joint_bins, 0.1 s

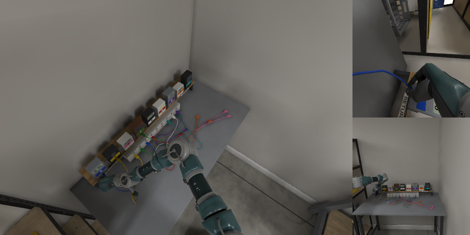R joints 79 61 -118 83 -17 -18 56, 644 -385 107, 56 -49 -67, 67 74 1, 0, tips 15 36 124, 16 54 125, 6 44 67, -10 40 60, -21 40 54. Torso joints 812. Base. Camera 225 -186 1119, 7 -55 -83, -99 -13 0

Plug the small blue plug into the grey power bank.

129 128 127 128 128 130 127 0 128 129 128 128 127 128 128 128 128 128 128 128 128 128 128 128 128 128 128
